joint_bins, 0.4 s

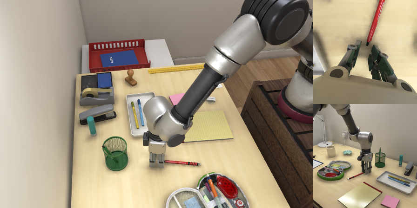R joints -14 48 100 1 32 29, 837 -4 19, 0 1 -100, 26 96 1, 31. Camera 954 491 833, -15 -68 -72, -98 18 3

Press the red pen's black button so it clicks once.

122 118 150 128 116 134 71
